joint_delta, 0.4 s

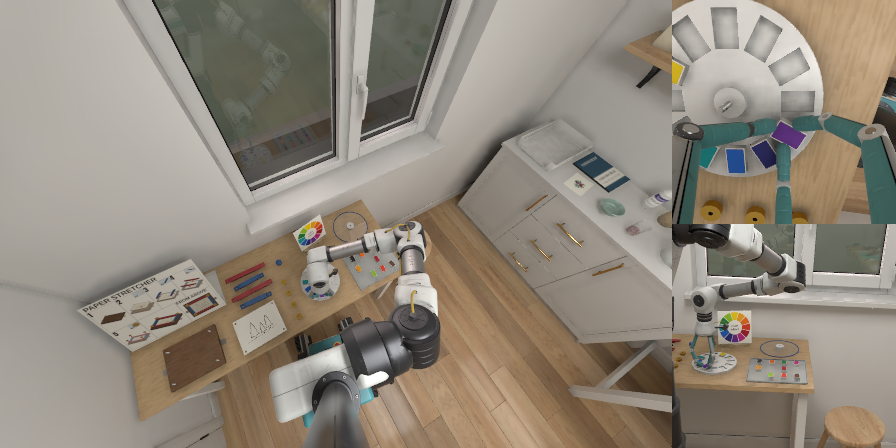R joints 56 33 -99 106 -127 74 92, 319 -51 778, 1 0 -100, -98 19 0, 20, tips 0 -15 198, 15 8 199, -15 8 199. Torso joints 490. Base. Camera 37 -28 1996, 44 -15 -89, -33 -94 0

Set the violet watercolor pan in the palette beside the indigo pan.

R497499499497497497499485t500509498i483493494m518493494
